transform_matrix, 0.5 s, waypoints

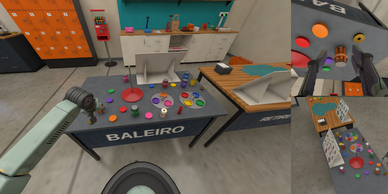R 645 242 883, 44 12 -89, -28 96 0, 58. Base. Camera 239 -9 1354, 73 -8 -68, -11 -99 0
matrix: -0.854 -0.276 0.442 0.645 -0.247 0.961 0.124 0.242 -0.459 -0.003 -0.889 0.883; gripper: 0.058
base: 0.000 0.000 0.000

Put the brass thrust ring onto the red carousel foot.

matrix: -0.817 -0.310 0.487 0.657 -0.267 0.951 0.157 0.321 -0.512 -0.002 -0.859 0.827
